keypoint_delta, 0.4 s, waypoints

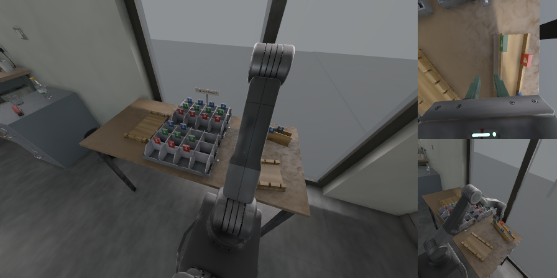R 318 553 677, 0 100 0, 46 0 89, 31. Base. Head 19 46. Camera 691, 0 72 69, 100 0 0

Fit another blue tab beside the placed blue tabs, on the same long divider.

R644516534498500502503500500 E500500
